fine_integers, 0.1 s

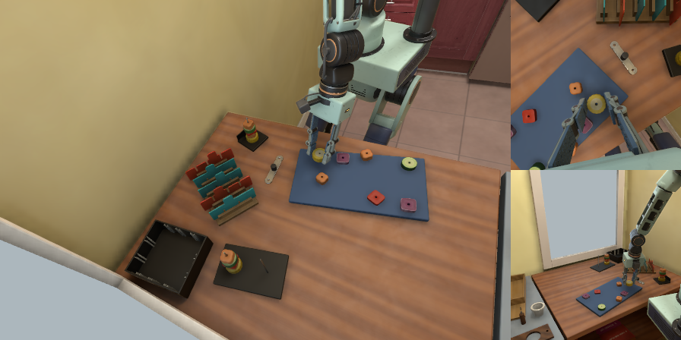R 390 110 65, 27 -2 -96, -4 -100 1, 39. Base. Camera 794 404 689, -32 -51 -80, -67 72 -19
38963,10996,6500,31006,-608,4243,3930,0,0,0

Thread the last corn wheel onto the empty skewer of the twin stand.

40444,11371,10540,31137,-156,4302,3366,-13,11,0
